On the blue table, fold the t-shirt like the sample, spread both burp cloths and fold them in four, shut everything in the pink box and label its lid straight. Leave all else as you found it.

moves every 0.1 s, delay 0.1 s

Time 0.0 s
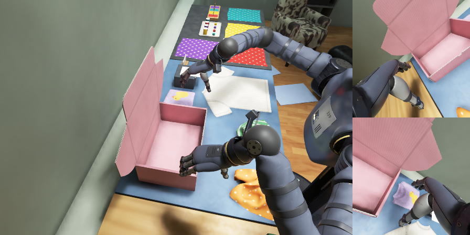C547 R520653436500600500404500530096t515488623i521606624m504606625r487607622l472604602e597623487 L520642330500600500596500471096t515512623i521394624m504394625r487393622l472396602e575640265

hold
R500498500 L500498500
R500492500e500492500 L500492500e500492500
R500484500e500484500 L500484500e500484500
R501477500e500479500 L501478500e500479500
R501473500e500477499 L501474500e498478502
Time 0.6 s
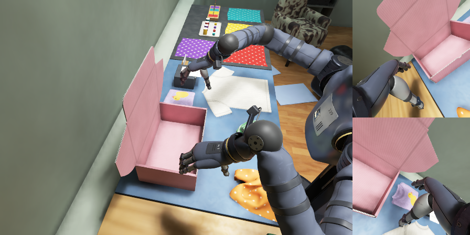C547 R520648436500600500404500530096t515488623i521606624m504606625r487607622l472604602e597619487 L520637330500600500596500471096t515512623i521394624m504394625r487393622l472396602e575636266

R500476500e500478499 L500476500e498479502
R500482500e500481500 L500481500e500482500
R500482500e500481500 L500481500e500481500
R500482500e500481500 L500482500e500481500
R500481500e500481500 L501481500e500481500
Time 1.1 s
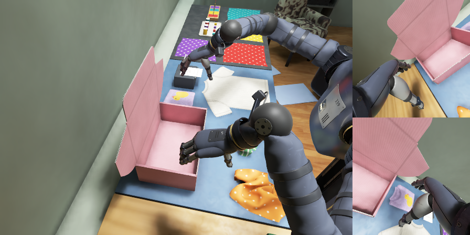C547 R520636436500600500404500530096t515488623i521606624m504606625r487607622l472604602e597608487 L520625330500600500596500471096t515512623i521394624m504394625r487393622l472396602e575625266

R500481500e500481500 L501481500e500481500
R500481500e500482500 L500481501e500481500
R500483500e500483501 L500483500e500482500
R500487500e500484501 L500487500e503482497
L500494500e503488498
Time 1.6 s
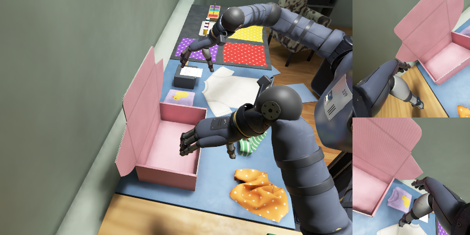C547 R520626436500600500404500530096t515488623i521606624m504606625r487607622l472604602e597597487 L520615330500600500596500471096t515512623i521394624m504394625r487393622l472396602e575615266

R501499500
hold
R500499501
hold
hold
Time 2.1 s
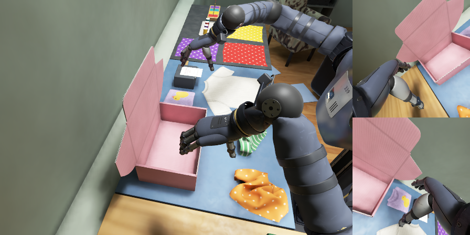C547 R520625436500600500404500530096t515488623i521606624m504606625r487607622l472604602e597595487 L520614330500600500596500471096t515512623i521394624m504394625r487393622l472396602e576612265

B492500500
B478500500
B463500499
B452500499
B447500499
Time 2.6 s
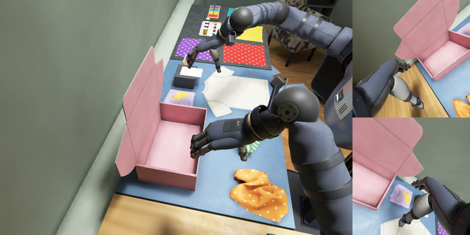C547 R529626433501600500405501530096t515488623i521606624m504606625r487607622l472604602e605595485 L529615327501600500596499471096t515512623i521394624m504394625r487393622l472396602e584612263

B448500500
B457500500
B470500500
B486500499
B497500497
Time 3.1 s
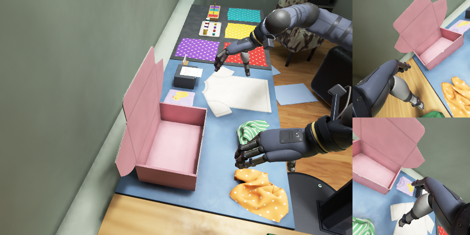C547 R553625426500600500405500530096t515488623i521606624m504606625r487607622l472604602e628595478 L553614320500600500596500471096t515512623i521394624m504394625r487393622l472396602e607612256

B501500491
B501500484
B500500477
L502498501 B500500470
R501499501 B500500463
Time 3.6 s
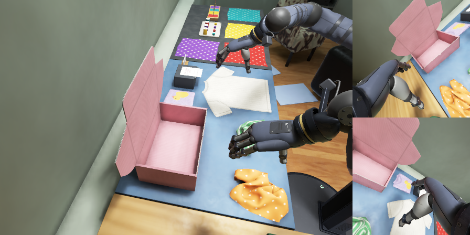C547 R555625434500600500406500535096t515488623i521606624m504606625r487607622l472604602e634595480 L549614328500600500594500465096t515512623i521394624m504394625r487393622l472396602e603612259

L499500502 B500500458
B500500452
R501500501 B500500446
B500500441
B500500437
